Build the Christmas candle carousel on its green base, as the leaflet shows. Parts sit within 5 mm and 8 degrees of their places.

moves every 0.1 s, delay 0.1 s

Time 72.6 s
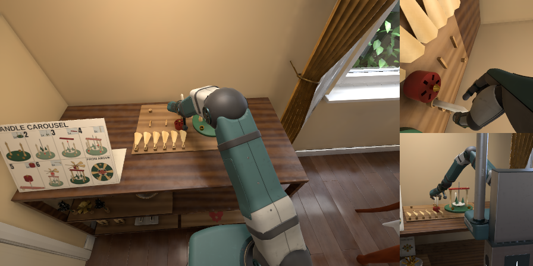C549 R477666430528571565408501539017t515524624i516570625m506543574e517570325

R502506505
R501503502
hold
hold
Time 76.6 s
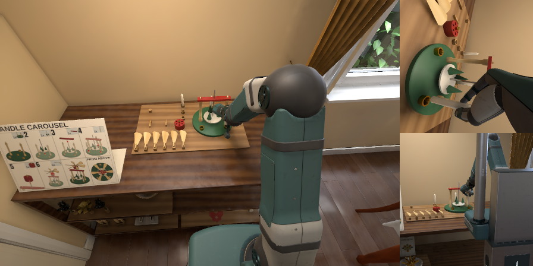C549 R536655411546571553425500566003t515533624i516557626m506545565e541547309

R504502503500501500500
R502501501
hold
R500500500
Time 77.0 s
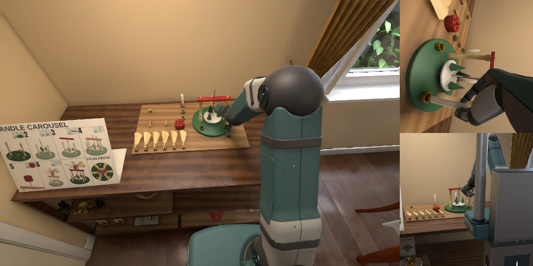C549 R538657412547571553425500566003t515533624i516557626m506545565e542549311

hold
hold
R499503500
R499506500
R499508500
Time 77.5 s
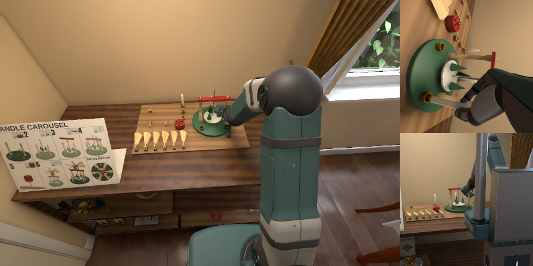C549 R537658412547571553425500566003t515533624i516557626m506545565e541549312

R499508500
R500509500
R500509500
R500508500
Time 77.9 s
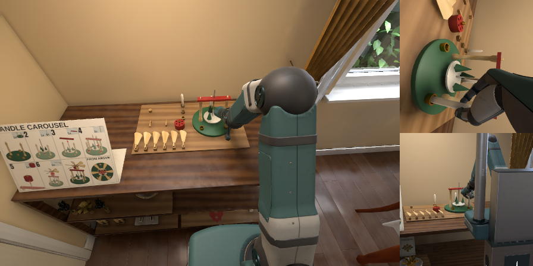C549 R537661412547571553425500566003t515533624i516557626m506545565e541551314

R500507500t502507498
hold
hold
hold
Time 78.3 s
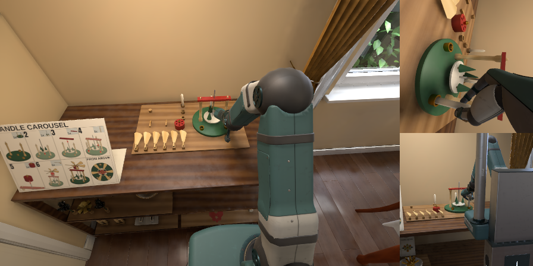C549 R537664412547571553425500566003t516533624i516557626m506545565e541553316

Rt501505499i501495498
Rt500502500i500498500
Rt500499500i500501500
Rt500497500i500503500
Rt500495499i499505499
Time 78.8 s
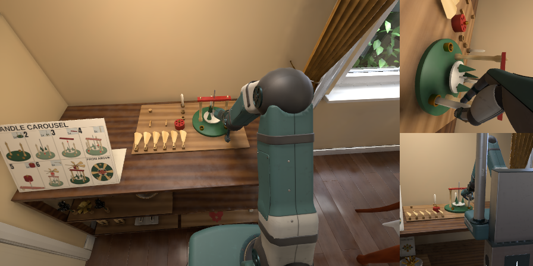C549 R537664412547571553425500566005t516532625i516558626m506545565e541553316

Rt500491499i499512499m500498503
Rt500495500i499509500m500499504
Rt500499500i500505500
Rm500500502
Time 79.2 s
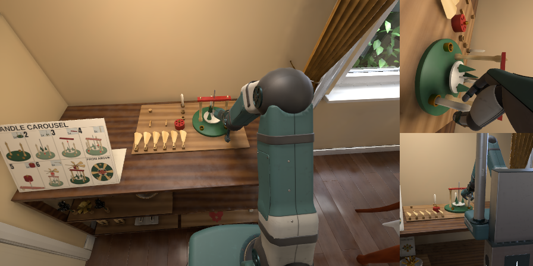C549 R537664412547571553425500566016t515524624i515568625m506543567e541553316

R498497498500499500500m500500502
R495494495t500499500m500500502
R491488491500498500500m500500502
R486485489500497500500m500500502
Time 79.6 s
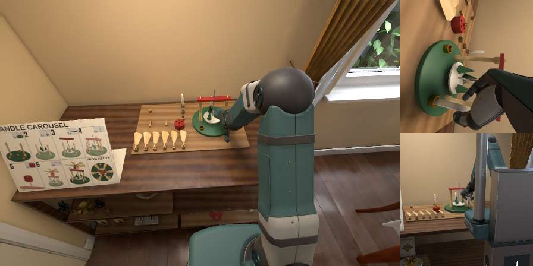C549 R536662411546571553425500566015t516526624i515568625m506543570e541552314

R474490492500495500500m500500502
R462497497500493500500m500500502
R454501501500491500500m500500502
R451503504500491500500m500500502
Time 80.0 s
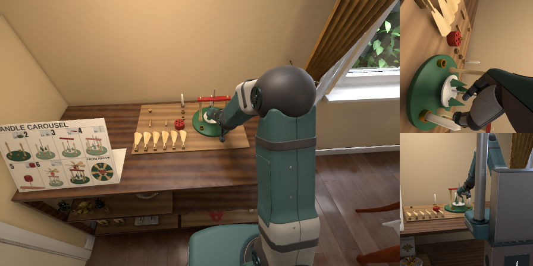C549 R525658408542571557420500560016t515525624i515568625m507543572e537549310

R450503508500491500500
R451503513500492500500m500501501
R454503519500493500500
R457503526500494501500
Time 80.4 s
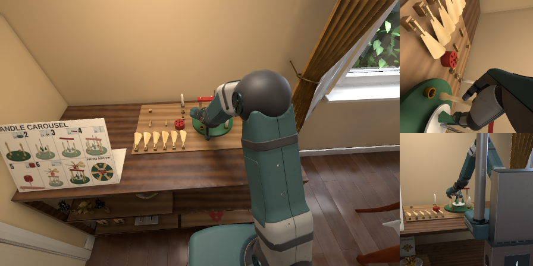C549 R505660412535571561413501549016t515525624i515568625m507543574e530553313

R461502532500496501500
R466501537500497500500
R470501540
R474501542501499501500
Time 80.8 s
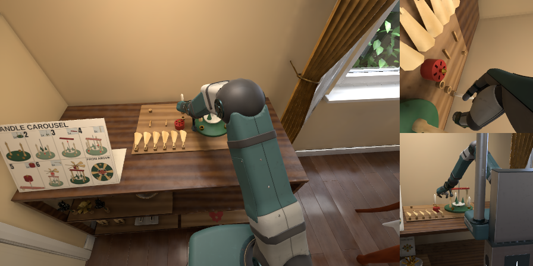C549 R488661426531571563410501543017t515525624i515568625m507544574e523562321

R476500542501499501500
R477500540
R480500534501499500500
R485500526
